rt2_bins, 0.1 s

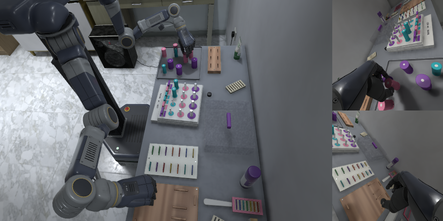R 372 -632 247, 0 0 -100, 92 40 0, 17, tips 15 24 124, 15 69 126, 6 44 74, -10 40 66, -21 39 60. L 455 169 87, 0 0 -100, -58 81 0, 12, tips 15 -27 124, 15 -64 125, 7 -44 72, -10 -40 63, -21 -40 57. Base. Camera 529 -756 881, -15 55 -82, 99 9 -12

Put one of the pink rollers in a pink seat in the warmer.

0 128 128 128 128 128 128 209 128 128 128 128 128 128 128 128 128 128 128 128 128 128 128 128 113 137 128 128 133 255 129 127 128 128 128 128 128 128 127 128 128 128 128 128 128 128 128 128
